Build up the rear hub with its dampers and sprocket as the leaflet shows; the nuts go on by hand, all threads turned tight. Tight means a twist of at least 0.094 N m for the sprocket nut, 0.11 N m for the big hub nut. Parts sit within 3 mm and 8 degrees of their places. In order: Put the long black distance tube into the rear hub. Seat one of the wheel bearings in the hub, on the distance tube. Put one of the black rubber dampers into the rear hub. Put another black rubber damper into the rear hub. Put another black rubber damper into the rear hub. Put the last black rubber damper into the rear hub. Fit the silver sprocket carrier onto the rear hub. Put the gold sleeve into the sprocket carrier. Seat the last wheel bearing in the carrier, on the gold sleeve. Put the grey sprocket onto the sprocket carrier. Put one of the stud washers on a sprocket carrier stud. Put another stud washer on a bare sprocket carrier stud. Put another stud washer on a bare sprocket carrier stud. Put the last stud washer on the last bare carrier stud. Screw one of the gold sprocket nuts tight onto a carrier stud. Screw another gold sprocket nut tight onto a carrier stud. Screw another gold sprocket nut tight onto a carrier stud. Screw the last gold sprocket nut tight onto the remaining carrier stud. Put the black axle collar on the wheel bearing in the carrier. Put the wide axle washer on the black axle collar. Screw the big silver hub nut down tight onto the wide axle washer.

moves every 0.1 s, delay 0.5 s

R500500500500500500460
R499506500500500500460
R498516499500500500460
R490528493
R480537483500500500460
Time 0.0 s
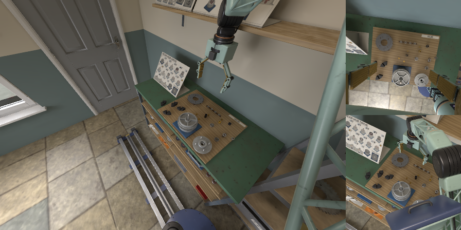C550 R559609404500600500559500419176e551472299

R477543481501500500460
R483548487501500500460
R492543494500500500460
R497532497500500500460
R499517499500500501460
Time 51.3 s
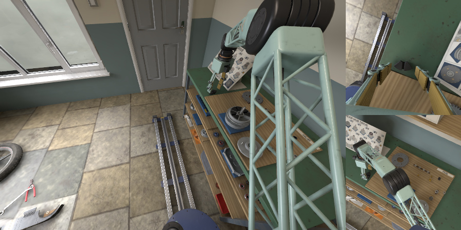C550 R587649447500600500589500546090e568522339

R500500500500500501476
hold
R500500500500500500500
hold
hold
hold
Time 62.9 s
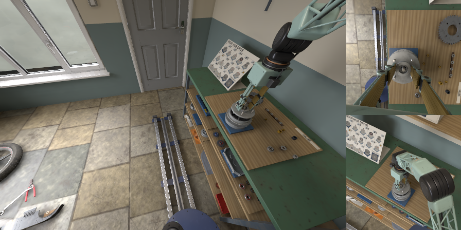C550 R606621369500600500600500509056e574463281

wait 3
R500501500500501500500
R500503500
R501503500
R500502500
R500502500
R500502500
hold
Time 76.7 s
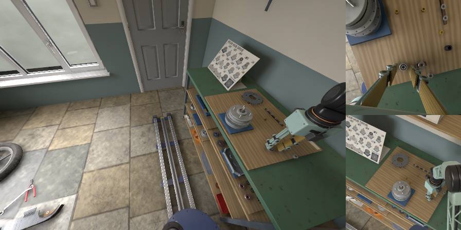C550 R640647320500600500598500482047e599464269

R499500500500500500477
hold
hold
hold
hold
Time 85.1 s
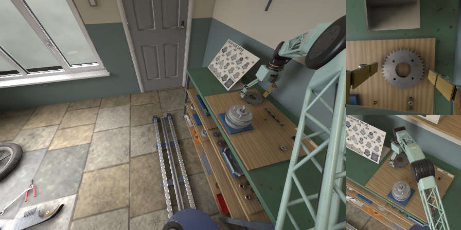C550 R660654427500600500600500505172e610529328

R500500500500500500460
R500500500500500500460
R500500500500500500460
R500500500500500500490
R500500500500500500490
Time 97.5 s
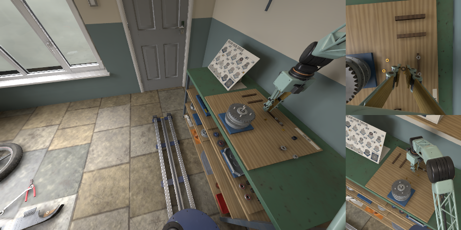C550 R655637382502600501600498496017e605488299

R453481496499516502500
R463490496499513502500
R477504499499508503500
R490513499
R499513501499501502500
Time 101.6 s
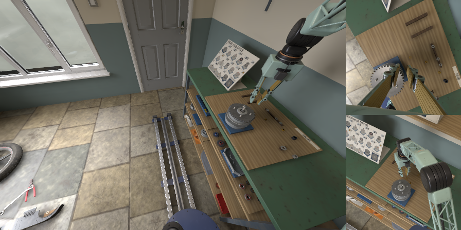C550 R631620383500600500595500468028e588475292

R539536510501486498500
R524540506501491497500
R511535503502496497500
R504525502
R500512500
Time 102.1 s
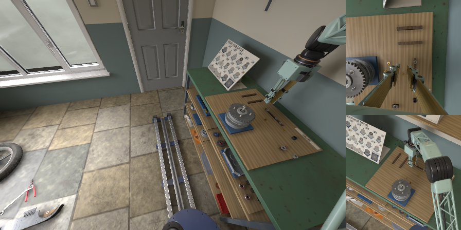C550 R662629391498600499600502507028e608493302

hold
R500500500
hold
hold
hold
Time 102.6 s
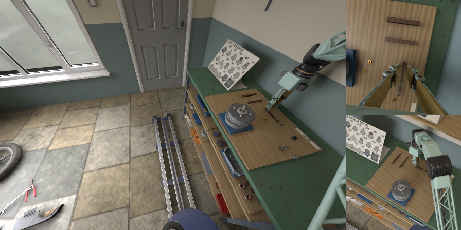C550 R675646394499600499597501522028e617506309

hold
R500506500
R499512500
R499514501
R500510501
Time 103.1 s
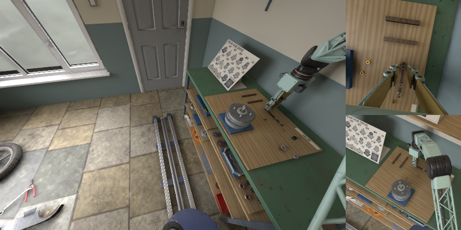C550 R675647394500600500598500522028e617505308

hold
hold
R500500499500500500486
hold
R500500500
hold
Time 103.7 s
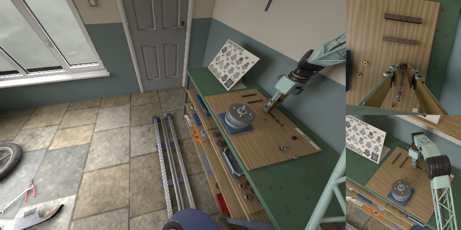C550 R674652395500600500598500522028e617508310

hold
R500500500500500500496
hold
hold
R499491500
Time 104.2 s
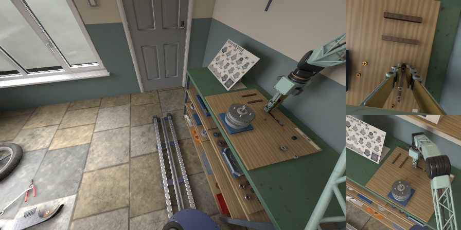C550 R674652394500600500598500522017e618508310

R498480499500499500500
R492466495500497500500
R484460491499494500500
R469461483499488500500
R456469477499483501500
R449477472499481501500
R446480471498480501500
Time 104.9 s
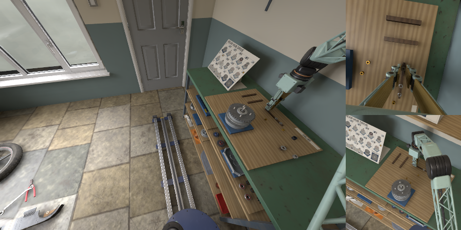C550 R674646394500600501597500523017e617505308

R446483470498479502500
R446483470497479502500
R446483471497480502500
R447484472498480502500
R453486474498482502500
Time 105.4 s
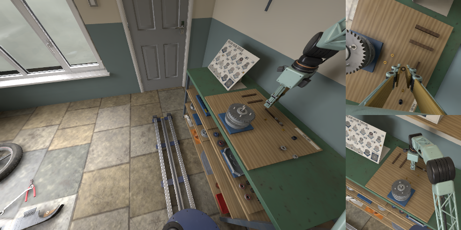C550 R654630383502600502588497548017e603485297

R461489478498485502500
R475500487498491503500
R488509493498495503500
R497510498498498502500
R499504499
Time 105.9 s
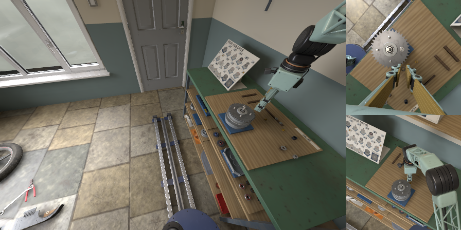C550 R625621368502600502563497577017e584467282

hold
hold
hold
hold
hold
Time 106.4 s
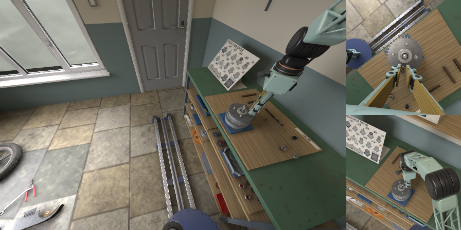C550 R616621362500600500553500585017e578463278

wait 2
R500503500
R500506500
R500508500
R500507500
R500506500
R500506500
R500504500
R500502500
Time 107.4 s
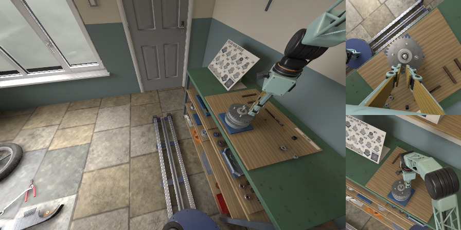C550 R616623362500600500553500585017e579463279

hold
hold
R500500500500500500511
hold
hold
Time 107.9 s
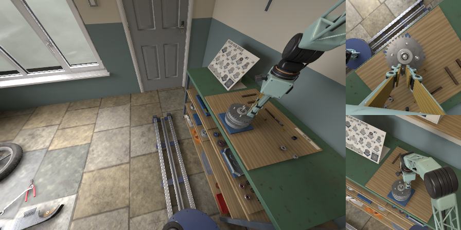C550 R616626362500600500553500584017e579464280

hold
hold
hold
R501491500
R505482501500502500500
R518479503500506500500
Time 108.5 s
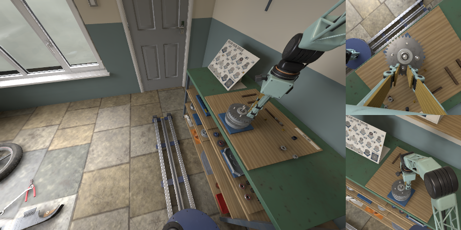C550 R616626362500600500553500584028e579464280

R533486506500511500500
R547499509500516501500
R556509512500520500500
R562516513500522500500
R561516512500522499500
R562515511500522498500
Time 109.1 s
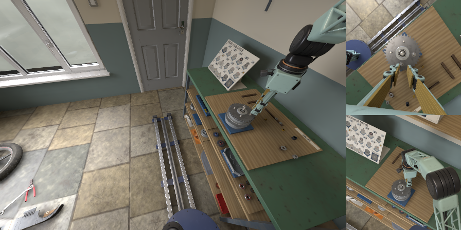C550 R621619363501600501558499581028e580463278

R561516512500521498500
R560521512501520498500
R555528511501519498500
R540535508501514497500
R524540505501508497500
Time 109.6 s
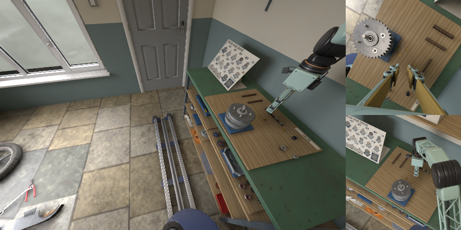C550 R651624369498600499584502554028e597474285

R511535502501504497500
R505526501
R500512500
hold
hold
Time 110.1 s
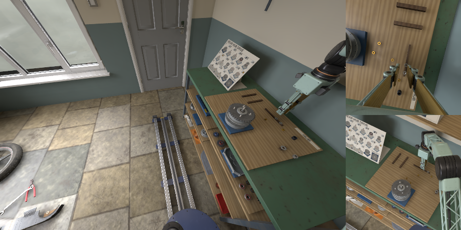C550 R677638375498600499597503525028e616491294

R500500500
hold
hold
hold
R500506500
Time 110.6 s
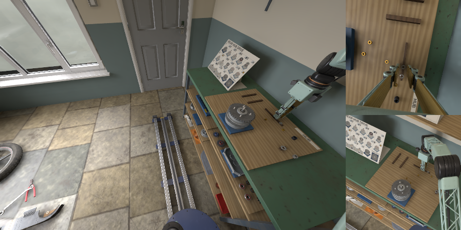C550 R679647375500600499597501523028e620497298

R500512500
R500514500
R500510500
hold
R500502500
hold
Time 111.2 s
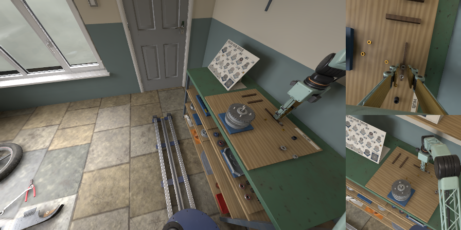C550 R679649375500600500597500523028e620497298

R500500500501500500486
hold
hold
hold
hold
R500500500500500500496
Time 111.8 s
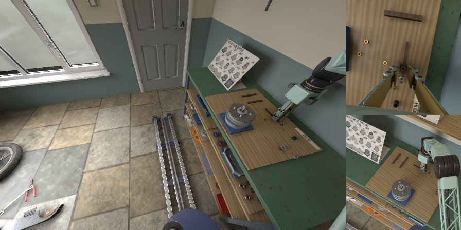C550 R679652375500600500597500523028e621499299

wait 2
R494493499500502500500
R487486498500504500500
R474479495500507500500
R462477492499510500500
R452472490499513500500
R446469489499515501500
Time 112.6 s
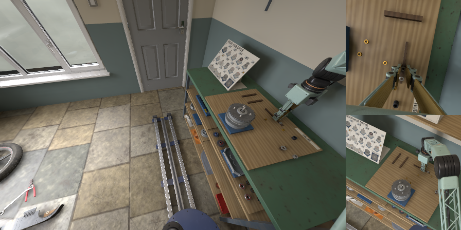C550 R679652375500600500597500522017e621498299

R444468489499516502500
R444469489498516502500
R444469489498516503500
R444468488498516503500
R444468488499516503500
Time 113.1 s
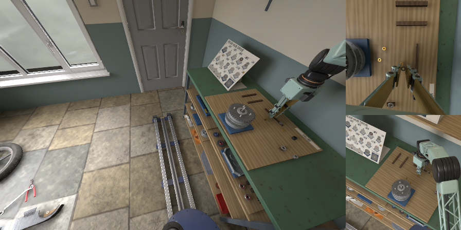C550 R660640371502600502600498504017e609485293

R443469489499516502500
R444470489498516502500
R445475489498515503500
R454496491499513503500
R465518493499510503500
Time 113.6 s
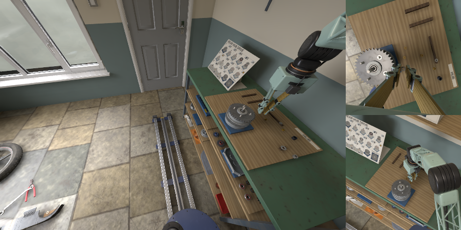C550 R630623365502600502597498474017e588468282

R481527497499506503500
R493523499
R500513500
hold
hold
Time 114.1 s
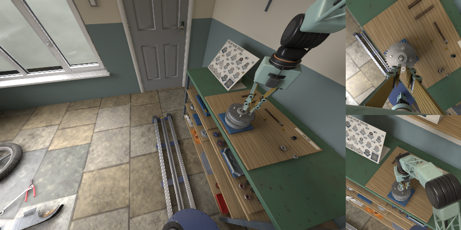C550 R603614359503600501586498449017e570457271

hold
hold
hold
hold
hold
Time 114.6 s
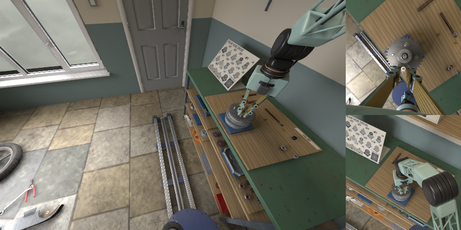C550 R600622359500600501584500446017e570459275

hold
R500503501
R500506501
R500508500
R500507500
R500506500
R500506500
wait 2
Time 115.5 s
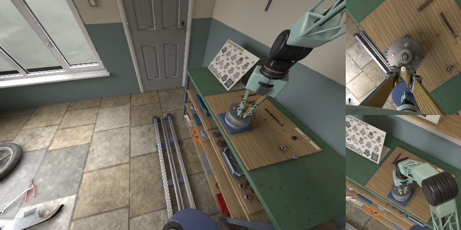C550 R600623359500600500584500446017e570459276

hold
hold
R500500500500500500511
hold
hold
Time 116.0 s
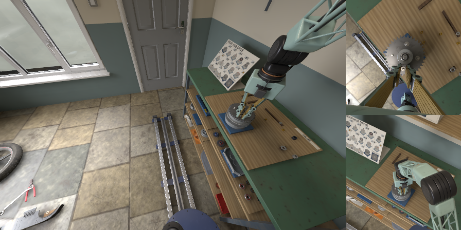C550 R600626359500600501584500446017e571460277

hold
hold
hold
R500490500
R501478500
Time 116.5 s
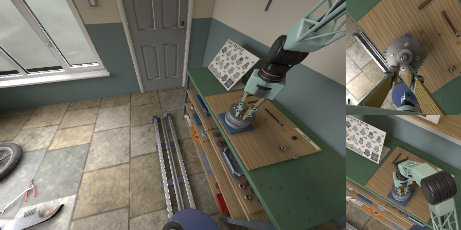C550 R600626359500600501584500446028e571460277

R508464500500497500500
R520462502500494500500
R539479503499490500500
R555504505499485500500
R563524506499483500500
R562528504500483500500
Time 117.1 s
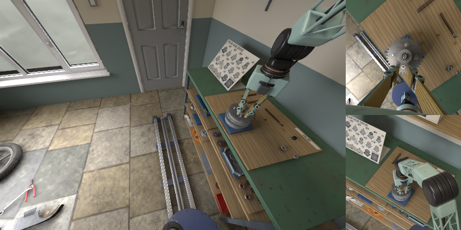C550 R600620359500600501585500447028e570459275

R562530504500483499500
R562532504500484498500
R561532504501484498500
R561531504501483497500
R562531505501483497500
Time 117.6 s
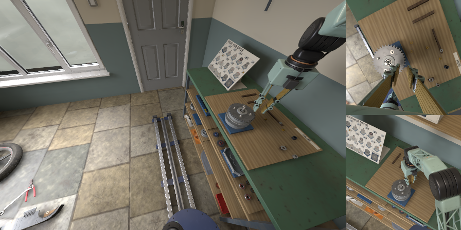C550 R624617361499600500595501468028e580461275

R560531505501484497500
R556528504501485498500
R547524503502487498500
R533521502502491497500
R519518500501496497500
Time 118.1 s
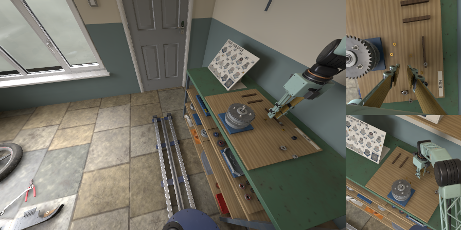C550 R656633363498600499600502499028e602476285

R508510500501498497500
hold
hold
hold
hold
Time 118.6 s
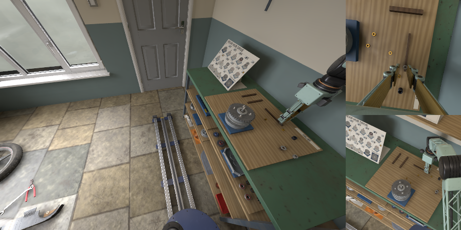C550 R679645365497600500598503521028e620491292

hold
hold
R500506501
R500512501
R500513500
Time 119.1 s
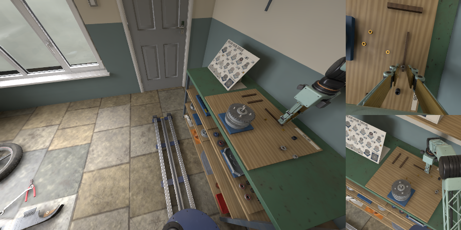C550 R681647365500600500597500523028e621492292

R500509500
R500505500
hold
hold
R500499500500500500486
hold
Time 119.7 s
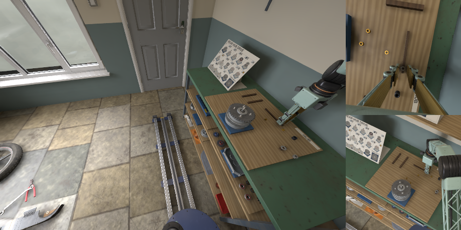C550 R681651365500600500597500523028e622494293

hold
hold
hold
R500500500500500500496
hold
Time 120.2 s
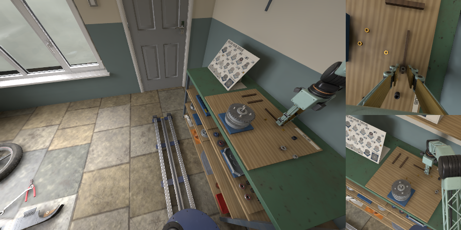C550 R681652365500600500597500523027e622494294

hold
R499491500
R497481500
R488469501500497500500
R477465503499494500500
R461467504499490500500
R450473506499487501500
R444476507499485501500
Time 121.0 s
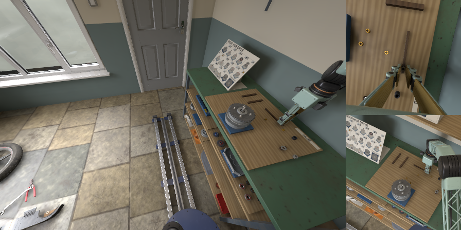C550 R681650365500600500597500523017e621494293

R443476507499485501500
R443476506499485502500
R443476506499485502500
R443477507499485502500
R443477507499485502500
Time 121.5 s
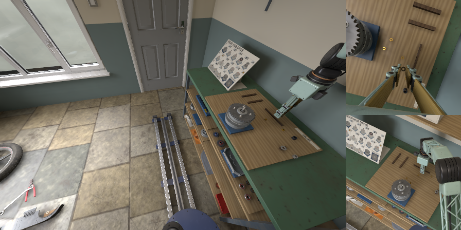C550 R663633367501600501592498538017e608481289

R443477507499485503500
R443477507499485503500
R442480507499484502500
R444486506499485502500
R455505505500488502500
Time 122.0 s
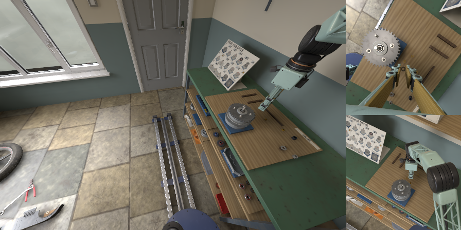C550 R632621371502600501578498562017e588469284

R470524504500492502500
R485531503500496503500
R495523501
R500511499
R500504500
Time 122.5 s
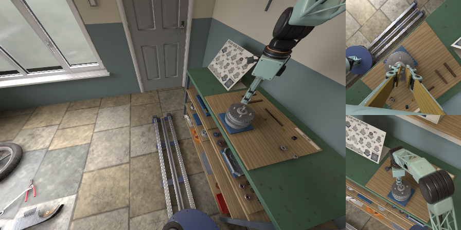C550 R602611374502600501558498581017e571462280

hold
hold
hold
hold
hold
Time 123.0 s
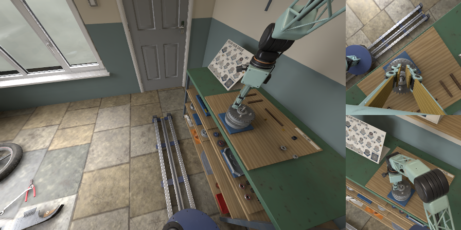C550 R596622375499600500554500584017e569465285

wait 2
R500503500
R500506499
R500508499
R500506500
R500506501
R500506500
R500504500
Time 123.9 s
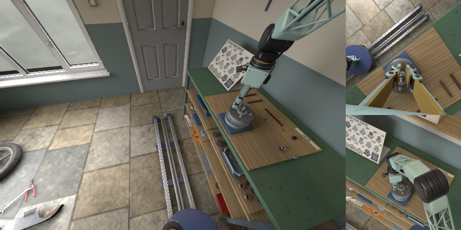C550 R596622375500600500554500584017e569465285

hold
hold
R500500500500500499511
hold
hold
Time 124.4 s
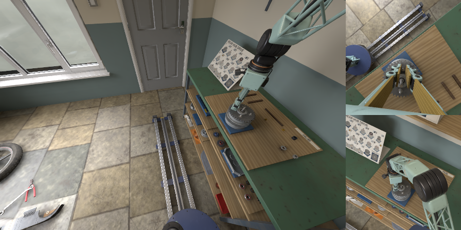C550 R596626375499600500554500584017e570466287

hold
hold
hold
R500491500500500500497
R501480500500499500500
R504466499500497500500
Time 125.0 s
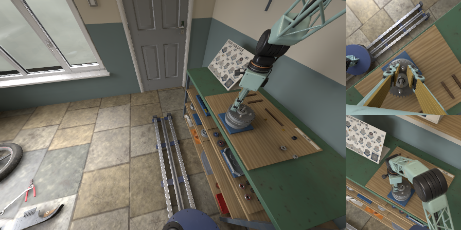C550 R596626375500600501554499584028e570466287

R511461500500494501500
R527471499499485501500
R544487498499476500500
R554506498499470500500
R557517497499468500500
R556528498500468499500
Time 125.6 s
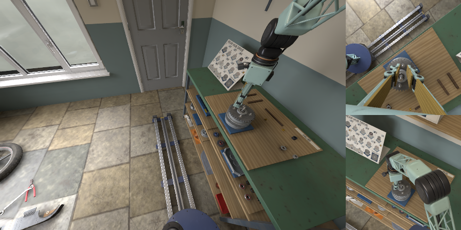C550 R597616375501600501551499586025e569463283

R550535498500471499500
R538544498500479498500
R525554499501487498500
R512555500501493498500
R505548500
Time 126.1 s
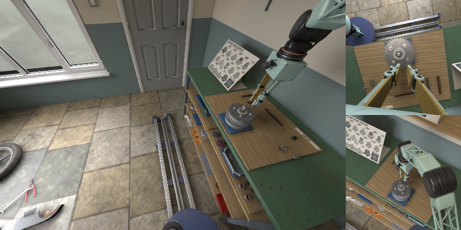C550 R622614374499600500505500600025e580465282

R500536500
R499524499
R499512500
R500504500
hold
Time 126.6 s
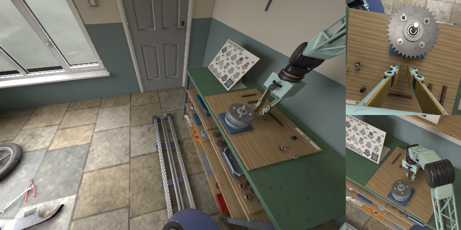C550 R637639373498600499476500597025e594478293

hold
hold
hold
hold
R499505500500498500500
